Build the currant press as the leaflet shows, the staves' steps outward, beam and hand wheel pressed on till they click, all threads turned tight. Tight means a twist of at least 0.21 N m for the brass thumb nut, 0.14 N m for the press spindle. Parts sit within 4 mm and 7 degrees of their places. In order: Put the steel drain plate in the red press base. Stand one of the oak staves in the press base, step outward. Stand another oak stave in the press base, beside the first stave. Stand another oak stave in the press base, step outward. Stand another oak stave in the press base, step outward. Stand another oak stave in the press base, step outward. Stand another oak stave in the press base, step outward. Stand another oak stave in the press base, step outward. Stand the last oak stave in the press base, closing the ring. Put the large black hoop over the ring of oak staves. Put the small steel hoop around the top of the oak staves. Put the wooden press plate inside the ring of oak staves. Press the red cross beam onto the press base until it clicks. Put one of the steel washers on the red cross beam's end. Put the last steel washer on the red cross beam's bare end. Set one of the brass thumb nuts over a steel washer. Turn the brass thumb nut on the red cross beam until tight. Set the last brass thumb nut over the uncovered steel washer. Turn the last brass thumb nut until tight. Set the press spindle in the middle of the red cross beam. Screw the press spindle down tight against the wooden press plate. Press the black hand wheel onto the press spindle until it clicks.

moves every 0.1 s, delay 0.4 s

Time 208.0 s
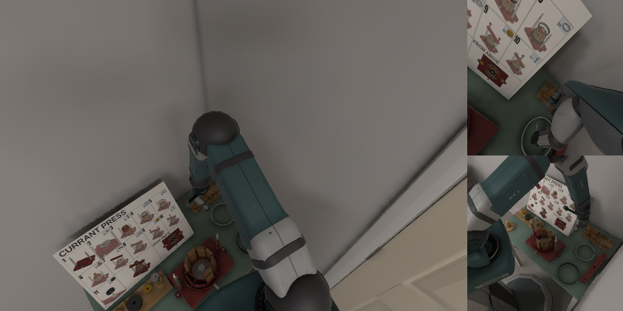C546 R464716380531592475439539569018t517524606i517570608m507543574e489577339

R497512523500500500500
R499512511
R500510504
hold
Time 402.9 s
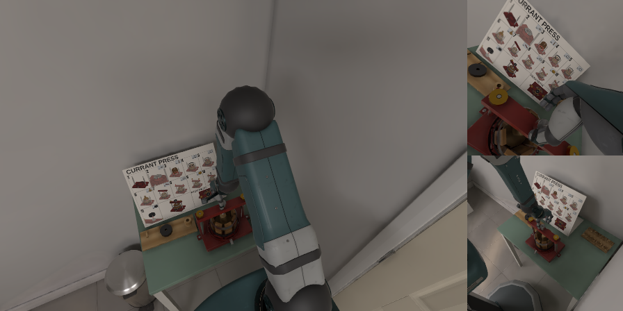C546 R482699376507599485463516591051t515512624i524578625m507577625e504559333

R517501509500504500500t489508500
R519502499500504500500t487502500
R517501491t490497500
R510500485t494494500
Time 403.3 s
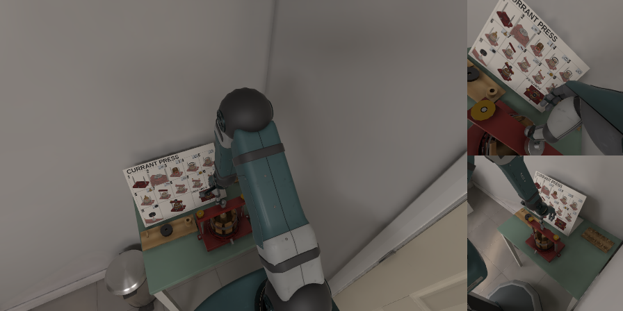C546 R482699383506599485466516593047t525516624i524578625m507577625e504561334

R504501483t498493500
R496501484500498500500t501493500
R489501487500497500500t504495500
R483500493500496500500t505496500
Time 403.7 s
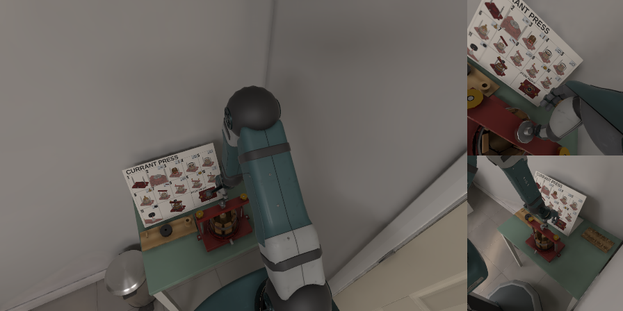C546 R488700382505599485470516594040t511523624i524578625m507577625e507561335

R482500499500496500500t507500500
R484500508500497500500t507503500
R488500515t506505500
R496500518500501500500t503507500
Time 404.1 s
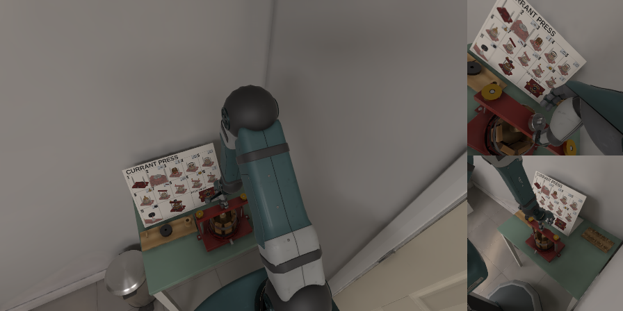C546 R485700376505599485466516593049t508514624i524578625m507577625e505560333

R503500519500502500500t499510500
R511500515500504500500t495510500
R517501510501504500500t491509500
R519501501501504500500
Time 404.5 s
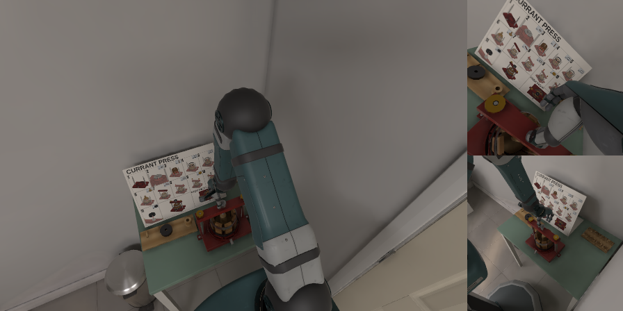C546 R480700379506599485463516592053t519509624i524578625m507577625e503561334

R517502492500503500500t488498500
R511501485t490493500
R504501481500499500500t493490501
R496501482500497500500t498488501
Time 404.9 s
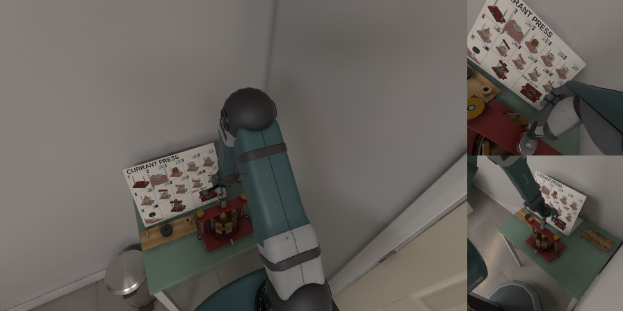C546 R485700384505599485468516594038t521525624i524578625m507577625e505562335

R490501485500496500500t503490501
R484501493500496500500t506493501
R482501500500496500500t508497501
R484500508500497500500t507501501
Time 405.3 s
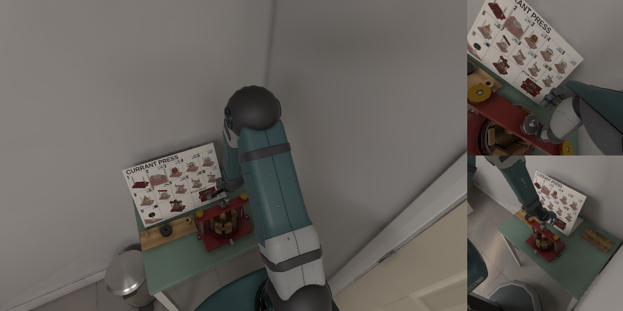C546 R488700379505599485469516594042t507521623i524578625m507577625e507560334

R489500514t505505500
R496500517500501500500t503507500
R503500518500503500500t499510500
R511500515500504500500t495511499
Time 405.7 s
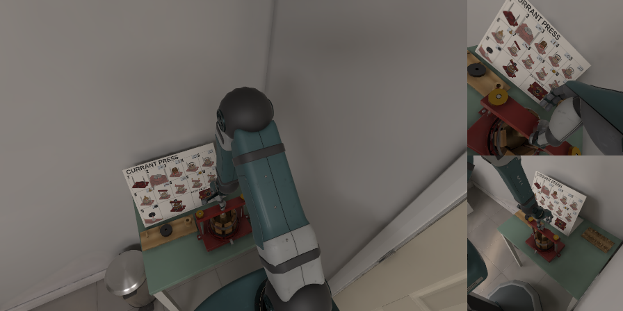C546 R482701376506599485464516592054t513509625i524578625m507577625e503560333

R517501509500504500500t491510499
R519501501501503500500t489505500
R518502492500502500500t487499500
R512502484t490494500
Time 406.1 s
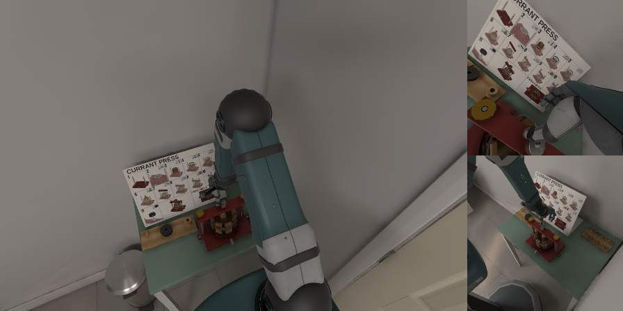C546 R481701383505599485466516593050t526513625i524578625m507577625e504562335

R505502481t492491501
R502501487t498489501
R501500495t502491501
Rt504493501
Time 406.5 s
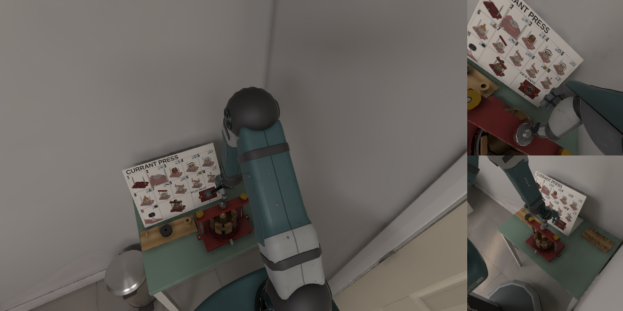C546 R488701383505599485470516594036t514527623i524578625m507577625e506562335

Rt505496501
R500500499t505500500
R494500494500498500500t504503500
R488500491500496500500t503504500
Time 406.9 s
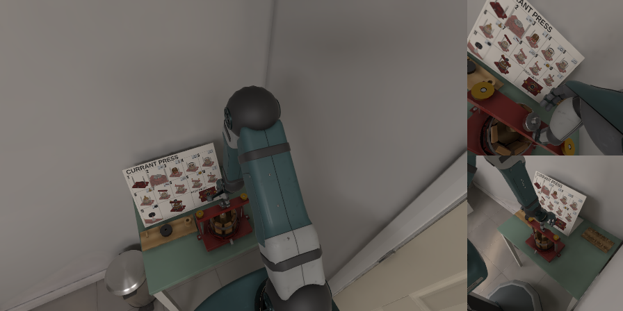C546 R488701379505599485470516594047t509516624i524578625m507577625e507561335

R483500494500495500500t503504500
R482500500500496500500t504505500
R484500508500497500500t503507500
R488500514
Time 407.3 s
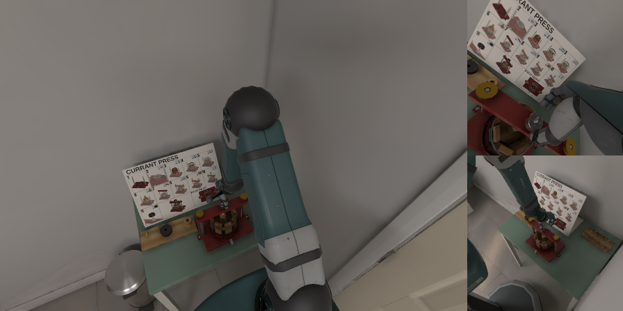C546 R487701377505599485468516593050t513513624i524578625m507577625e506561334

R496500517500501500500t499508499
R503501518500503500500t497508499
R511501515501504500500t495506499
R517501509501504500500t492504499
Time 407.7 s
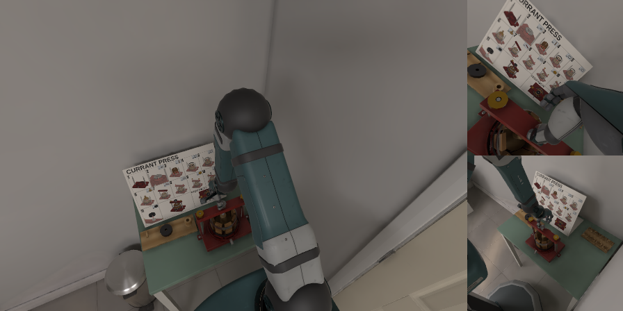C546 R481701378506599485463516592050t518512625i524578625m507577625e503561334

R519501500500503500500t491499500
R517501492500503500500t492496500
R511501485t494493501
R505501481500500500500t498491501
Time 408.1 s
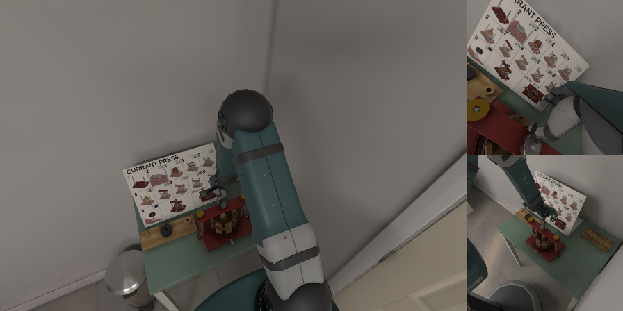C546 R483701384505599485467516593040t521523624i524578625m507577625e504563335

R497501481500497500500t501489501
R490501485500496500500t505490501
R484501492500496500500t507493501
R482500500500496500500t508498501
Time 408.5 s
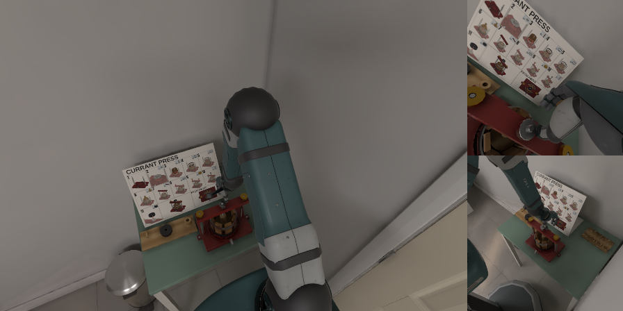C546 R488701381504599485470515594038t509524623i524578625m507577625e506562335

R484500508500497500500t506501501
R489500513t504504500
R496501516t502507500
R503501517500502500500t499509500
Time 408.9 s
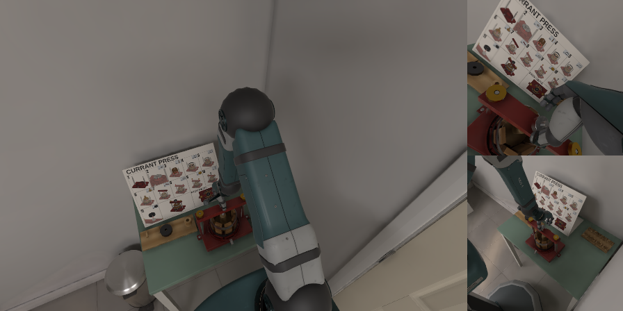C546 R484702376505599486465515592052t512510624i524578625m507577625e504561334

R511500514500504500500t495510500
R517501509500504500500t491508500
R519501501500503500500t489504500
R518502492500503500500t487498500
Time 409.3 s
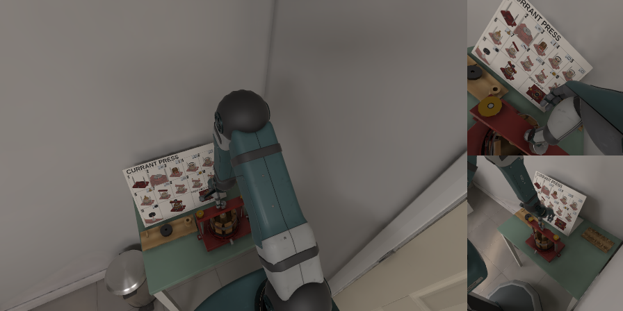C546 R480702381506599486464515592053t523510625i524578625m507577625e503563335

R512502484t490494500
R505502480500499500500t493491500
R497501481500497499500t498489500
R490501485499496500500t503491500
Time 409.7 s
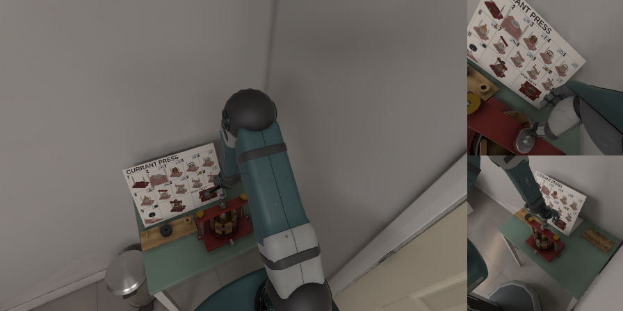C546 R486702384505599485469515594038t518525624i524578625m507577625e505563336

R484501491499496500500t506494501
R482501498500496500500t507498501
R484500507500497500500t507502501
R488500513t506505500
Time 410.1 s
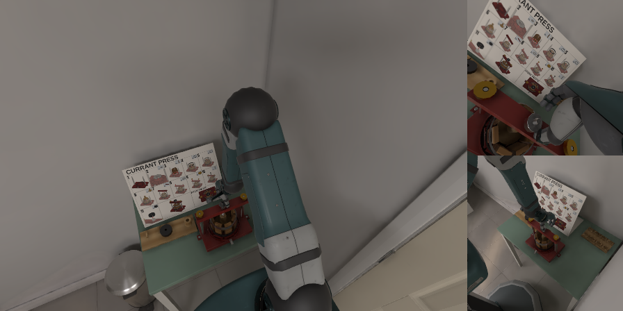C546 R487702377505599485468515593046t507516623i524578625m507577625e506562335

R495500517500501500500t503508500
R503500518500502500500t500510500
R511500515501503500500t496510500
R517501509500504500500t492509499
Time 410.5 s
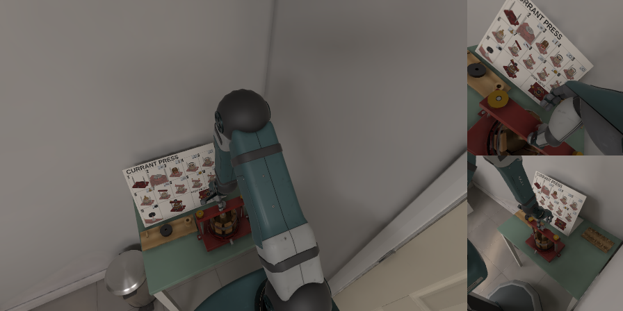C546 R481702378506599485463516592055t516508625i524578625m507577625e502562335

R520502500500504500500t489505499
R518502492500503500500t489499500
R512501484t491494501
R505501480500499500500t494491501
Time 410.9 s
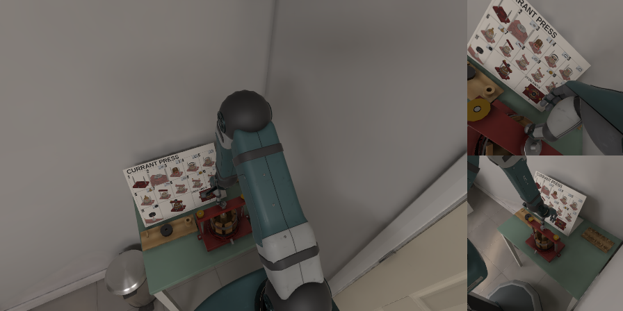C546 R483702384505599486467515593043t525519624i524578625m507577625e504564336

R497502481500497500500t499489501
R491502484500496500500t503490501
R492501490t507492501
Rt508497501
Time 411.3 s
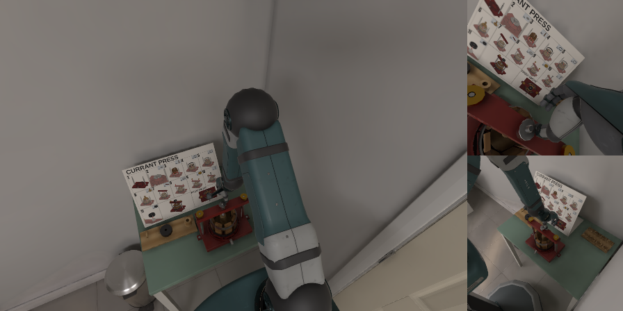C546 R488703381504599485470515594037t510525623i524578625m507577625e506563336

Rt507500501
Rt505502500
R499500500t504503500
R492500501500498500500t503503500
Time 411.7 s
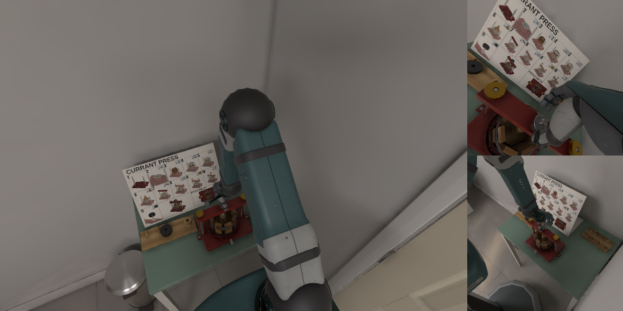C546 R486703376505599486466515593051t510512624i524578625m507577625e505562335

R485500503500497500500t502504500
R485500508500497500500t501505500
R489500513t499506500
R496500517500500500500t498506500
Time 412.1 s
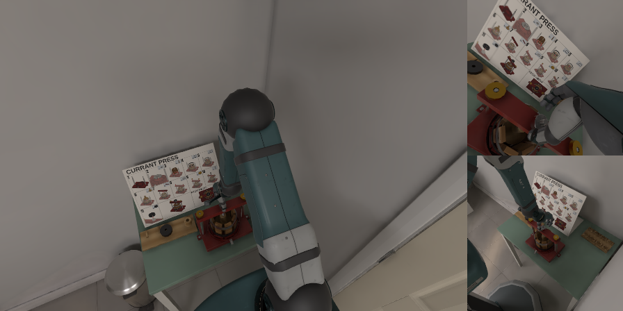C546 R485703376505599486466515593050t516512625i524578625m507577625e504562335

R504500518500502500500t496506499
R512500514500504500500t493505499
R517500508500504500500t491503499
R519501499500504500500t491499500
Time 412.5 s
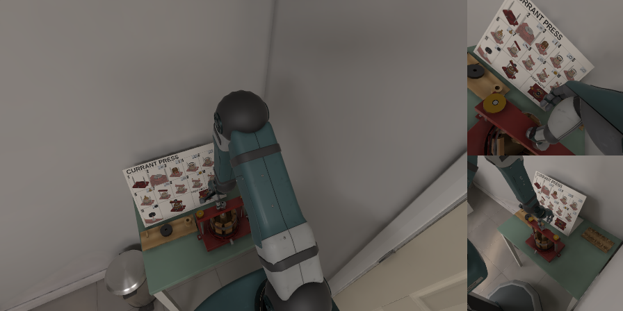C546 R480703380506599486463516592049t520514625i524578625m507577625e502563335

R517501491500503500500t493496500
R511501485t495493501
R505501482t498492501
R497501483500498500500t501492501
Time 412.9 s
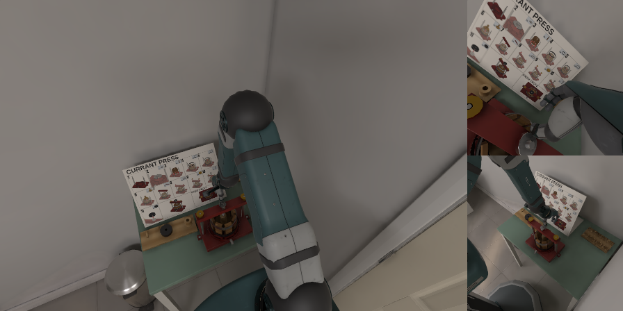C546 R485703385505599485468516594040t516523624i524578625m507577625e504564337

R491501485500496500500t505493501
R492500491t507496500
R496500497t507499500
Rt506502500
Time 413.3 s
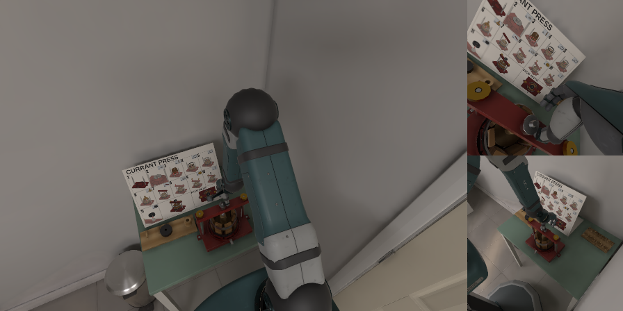C546 R488703379504599485470515594044t508518624i524578625m507577625e506563336

Rt504503500
R499500500t503504500
R492499500500498500500t502505500
R486499501500496500500t501505500
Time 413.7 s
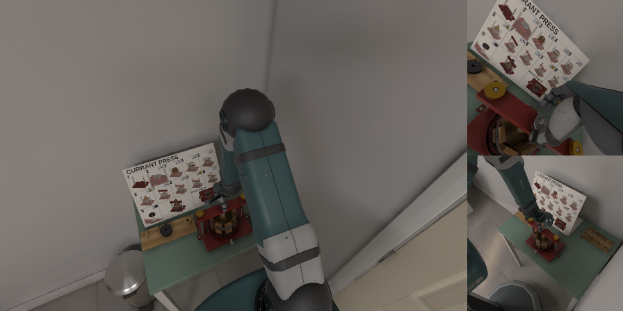C546 R486703376505599486467515593051t514512624i524578625m507577625e504562335

R485499507t501506500
R488500513t500506500
R496500517t498506500
R503500518500502500500t496506500
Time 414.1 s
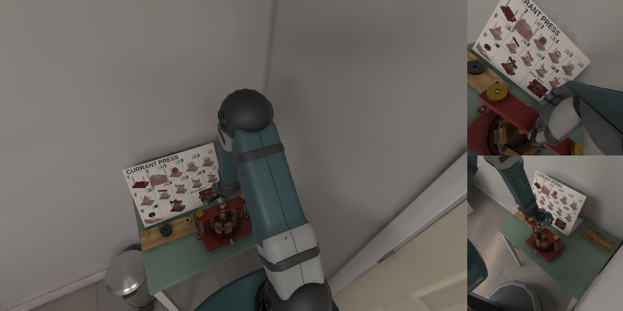C546 R484703376505599485465515592050t517512624i524578625m507577625e503562335

R511500514500503500500t494505500
R517500508500504500500t491503499
R519501500500504500500t491499499
R518501492500503500500t492495500
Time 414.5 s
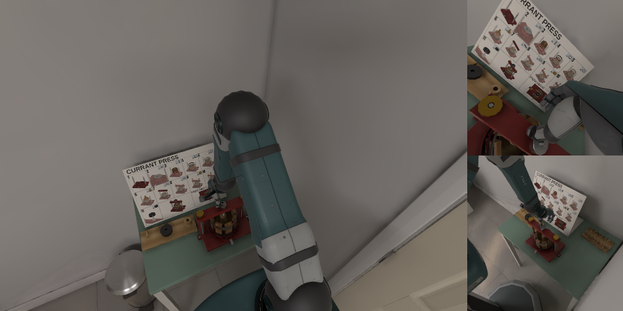C546 R480703381506599486464516592046t522517625i524578625m507577625e502564336

R512501485t495492500
R505501481t497490501
R497500482500498500500t501489501
R491500485500496500500t505491501
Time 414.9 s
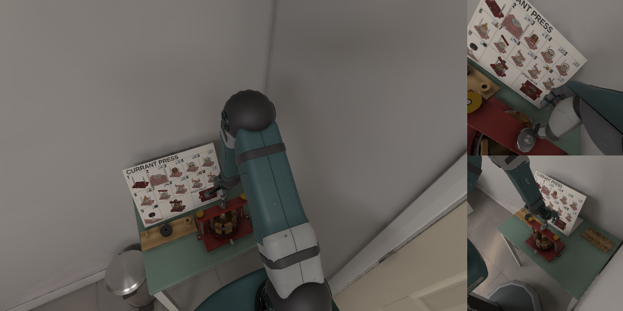C546 R486703384505599485469515594037t515526623i524578625m507577625e505564337

R492500491t507495501
Rt507499501
hold
Rt502504500
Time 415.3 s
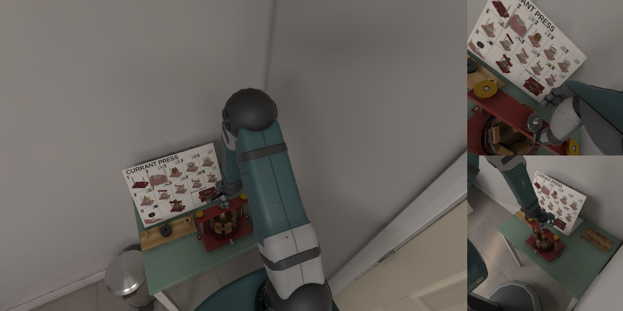C546 R487703377505599485468515594048t508515624i524578625m507577625e505562336

R498500500
R491500501500498500500t500505499
R484500504500496500500
R484500510t500506499
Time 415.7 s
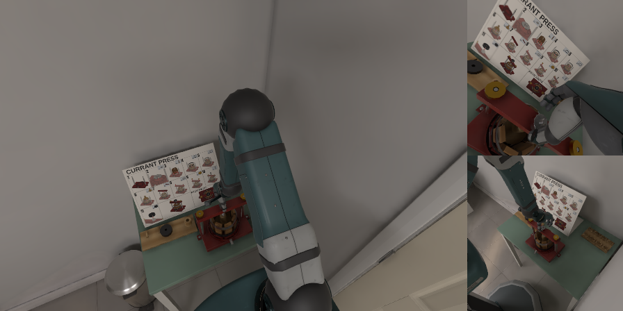C546 R486703376505599486467515593051t515512625i524578625m507577625e504562335

R490500517t500507500
R500499520500502500500t498508500
R509499519500503500500t495509500
R516500511500504500500t491507499
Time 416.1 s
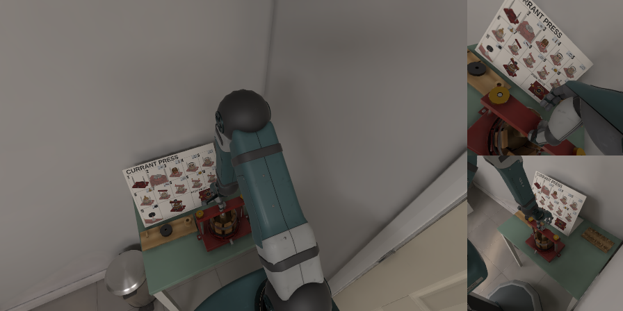C546 R482703377506599486463516592051t516511624i524578625m507577625e502563335

R520501504500504500500t487503499
R514501498t489497500
Rt493494500
Rt496494500
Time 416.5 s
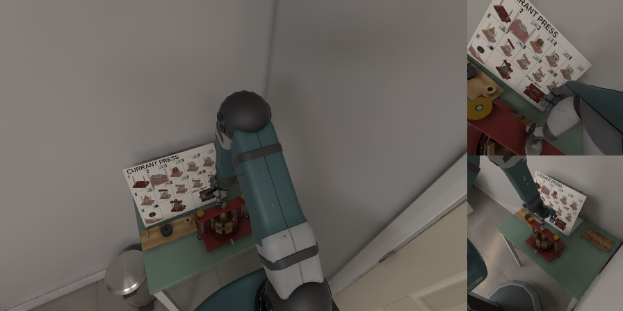C546 R483703384505599485467516593042t523521624i524578625m507577625e504564336

Rt499494500
R502500500t503498501
R510499496500502500500t505498501i500498500m500498500
R516498492500504500500t506499501
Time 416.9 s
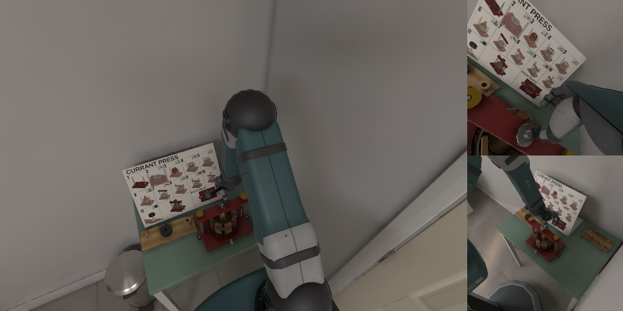C546 R487703384505599485469516594041t510521623i524578625m507577625e506564337

R512499485500502500500i500498500
R503499480501497499500t502500500i499500500m499500500
R494499480507485495500t501508499i500497499m500497499
R489498484514474491500t500503500i500497500m500498500
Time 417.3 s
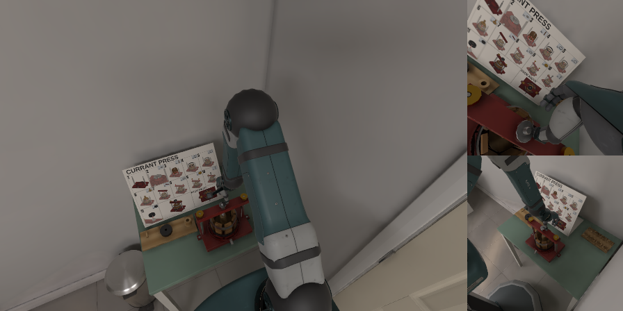C546 R489703382505599485471516594043t513518624i524577625m507577625e507564337

R488498485519468489500t500510498i500495499m500495499
R489498486519470489500t499502501i500497501m500497501
R493499490513481493500t500509501i500489501m500489501
R497500496505493497500t500508501m500489501
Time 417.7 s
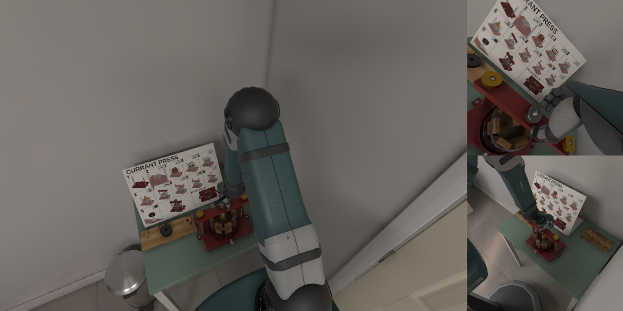C546 R490703376510599493459511591038t516521624i524575625m506574625e507561335

Rt500503499i500498499m500498499
Rt501513496i499494497m500498497
Rt502523491i498489495m499493495
R499500500499502502500t502526490i498486495m499489495
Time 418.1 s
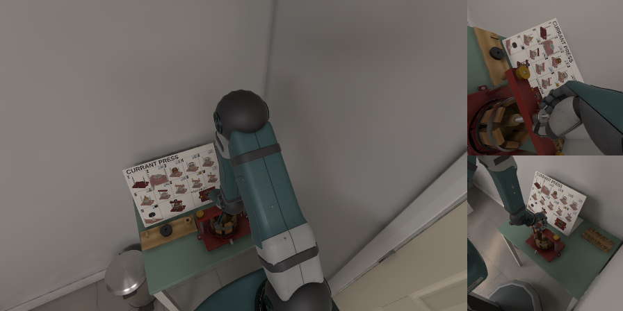C546 R487702372521596520432500573027t515527625i524569626m507567626e502562335

R500500501493515509500t502526490i498483495m499488495
R501499503488529518500m500488496
R503499503487536522500t505526491
R504499502490537524500i499486496
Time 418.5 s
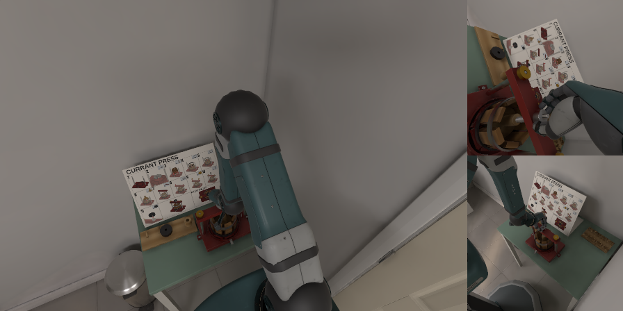C546 R487702372521596520432500573025t515529624i523570625m506567624e501563335

R504500501493537526500t509526490i499490497m499487495
R504500500496535526500
R503500500498522517500t513526491m499486495
R502501500
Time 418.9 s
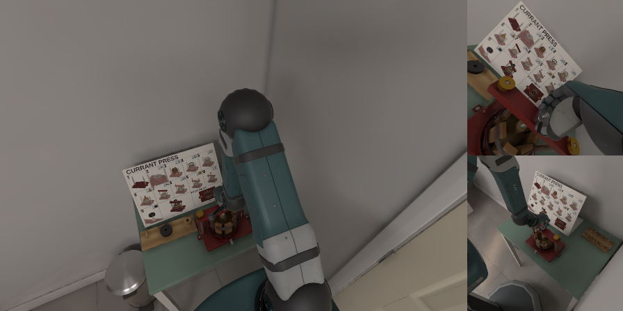C546 R486702372500600501466499594021t510529623i523565624m506567625e504562335

R501501500500502501500t516525491m499485494
hold
hold
R500500500t506514497i499495499m500492498
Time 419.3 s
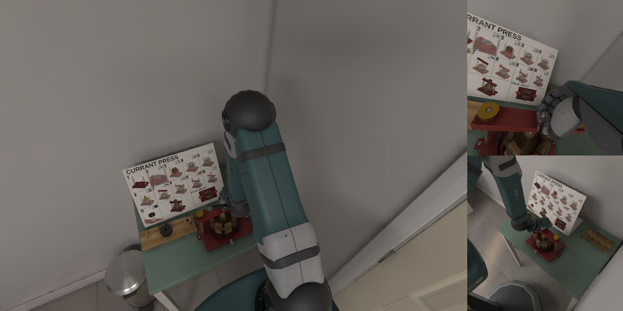C546 R486702372472596501504500600021t507531623i524564625m506568625e505564337

R499500500499498498500t498500500i500501500m500500501
R498499501500486489500t498498500i500502500m500502500
R497500501502473479500t498496499i500504500m500504500
R496500500505465475500t500492500i500507500m500507500
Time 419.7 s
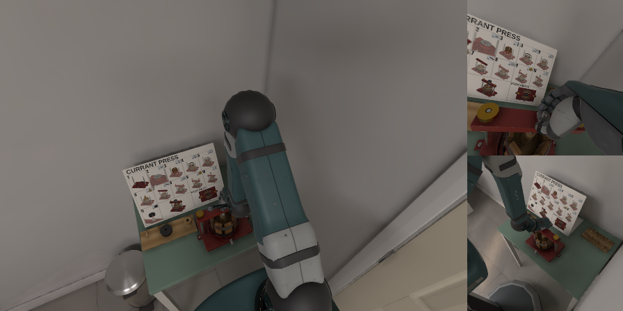C546 R486702372471596502504499600021t511530623i524564625m506568624e505564337

R496500499508463475500t503492500
R497500498512463476500t504495501m500501500
R497501497514466479500t505507501i499495501m500494500
R498501497509478487500t503513500i499490500m500488500
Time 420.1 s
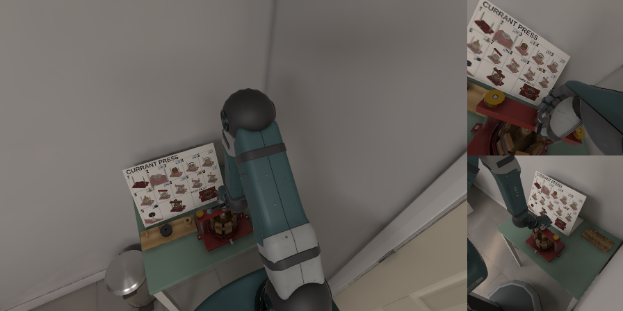C546 R487702372491600498478500598028t510526623i524568625m506571625e505563336

Rt502512500i499489500m500489500
R500500500500499499500t501501500i500498500m501496500
R500500499500500500500t501508497i499494498m500500498
R500501499t502519494i498489497m500496497
